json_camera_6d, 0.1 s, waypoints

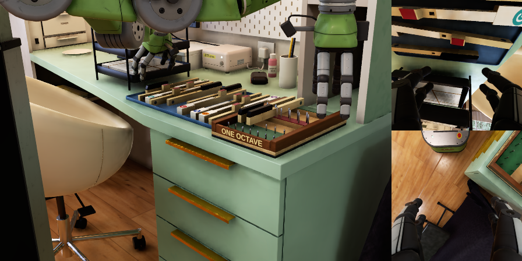R 238 -57 795, 3 94 35, 19 -35 92, 126, tips 18 -74 147, 18 74 147, -18 74 147, -18 -74 147. L -141 -203 1479, -20 69 69, -73 36 -57, 96, tips 18 55 146, 18 -57 146, -18 -56 147, -18 56 146. Base. Camera 407, -3 -94 -35
{"right": {"position": [0.238, -0.057, 0.795], "rotation": [-0.981, -0.043, 0.188, 0.191, -0.347, 0.918], "gripper": 0.126, "thumb": [0.018, -0.074, 0.147], "index": [0.018, 0.074, 0.147], "middle": [-0.018, 0.074, 0.147], "ring": [-0.018, -0.074, 0.147]}, "left": {"position": [-0.141, -0.203, 1.479], "rotation": [0.648, 0.623, -0.437, -0.735, 0.362, -0.574], "gripper": 0.096, "thumb": [0.018, 0.055, 0.146], "index": [0.018, -0.057, 0.146], "middle": [-0.018, -0.056, 0.147], "ring": [-0.018, 0.056, 0.146]}, "base": [0.000, 0.000, 0.000]}

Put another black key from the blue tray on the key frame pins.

{"right": {"position": [0.238, -0.057, 0.795], "rotation": [-0.981, -0.042, 0.188, 0.191, -0.348, 0.918], "gripper": 0.126, "thumb": [0.018, -0.074, 0.147], "index": [0.018, 0.074, 0.147], "middle": [-0.018, 0.074, 0.147], "ring": [-0.018, -0.074, 0.147]}, "left": {"position": [-0.141, -0.200, 1.480], "rotation": [0.649, 0.623, -0.437, -0.735, 0.362, -0.574], "gripper": 0.096, "thumb": [0.018, 0.056, 0.146], "index": [0.018, -0.056, 0.146], "middle": [-0.018, -0.056, 0.147], "ring": [-0.018, 0.056, 0.146]}, "base": [0.000, 0.000, 0.000]}
